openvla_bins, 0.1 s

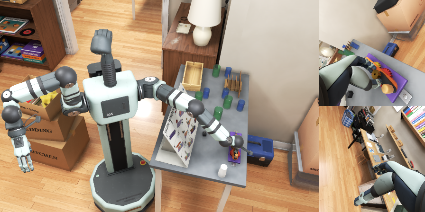R -531 219 1150, -1 71 71, 33 67 -66, 81, tips 13 -10 103, 18 89 104, 3 90 105, -11 90 102. L 447 248 1613, -1 71 71, -43 64 -64, 28, tips 13 -19 104, 20 -59 106, 5 -60 105, -8 -34 56. Base. Camera 1382, 1 -71 -71

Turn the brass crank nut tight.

128 128 128 128 128 128 255 128 128 128 128 128 128 128 128 128 128 128 128 129 128 128 128 128 128 72 128 126 128 128 130 128 128 128 128 128 128 128 128 128 128
